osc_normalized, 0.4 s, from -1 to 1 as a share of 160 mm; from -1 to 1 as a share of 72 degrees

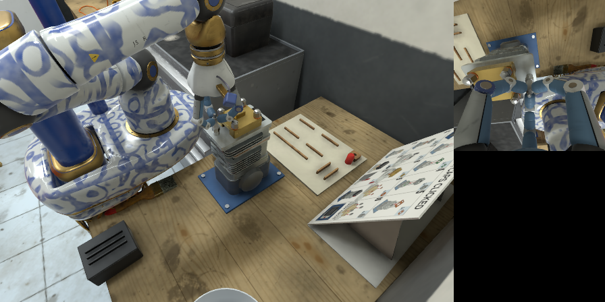R 145 -241 264, 1 1 -100, -77 63 0, 9, tips 0 -13 133, 12 6 133, -10 7 133. Base. Camera -56 -618 622, 35 58 -73, 83 -56 -4

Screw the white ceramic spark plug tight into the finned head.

[0.002, -0.007, 0.001, 0.006, 0.005, -0.677, 1.00, 0.000, 0.042, -0.030, -0.054, -0.025, -0.040, 0.052, -0.033, -0.038, 0.000, 0.000, 0.000]
